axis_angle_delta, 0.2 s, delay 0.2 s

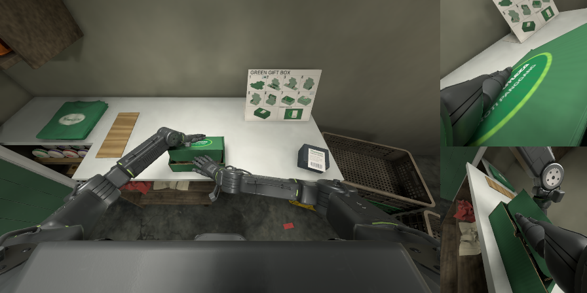R 396 59 911, 16 15 -98, 70 68 22, 25, tips 47 87 62, 22 120 81, 3 129 86, -12 118 85, -34 103 72. L 552 117 887, -18 -27 -94, -93 37 7, 25, tips 46 -87 63, 23 -121 81, 4 -129 86, -15 -122 82, -34 -104 71. Base. Head 0 55. Camera 125 0 1521, 57 0 -82, 0 -100 0

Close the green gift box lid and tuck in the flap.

right position: -1.0 0.0 -2.3; rotation: -0.31 0.85 -0.42 0.9; gripper: 2.5; thumb: 0.0 0.0 0.0; index: 0.0 0.0 0.0; middle: 0.0 -0.1 0.0; ring: -0.9 0.2 -0.2; little: 0.1 0.0 0.0
left position: 0.4 0.1 -1.8; rotation: -0.02 -1.00 0.00 14.5; gripper: 2.5; thumb: 0.1 0.1 0.1; index: 0.0 0.2 0.2; ring: 0.0 0.0 0.0; little: 0.0 0.0 0.1
base: 0.0 0.0 0.0
